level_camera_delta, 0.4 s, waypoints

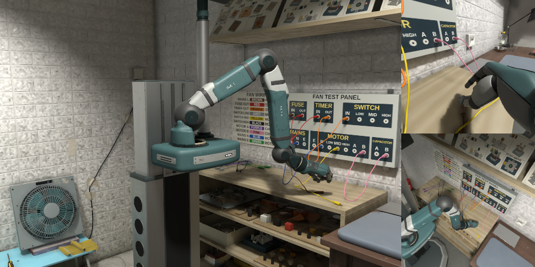R 498 396 1438, 42 72 56, 86 -10 -51, 13, tips 15 27 124, 15 67 125, 7 43 73. Base. Camera 457, 0 14 99, 100 1 0

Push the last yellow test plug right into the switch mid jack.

R500495498487493501501t500500500i500500500m500501501 B500500500
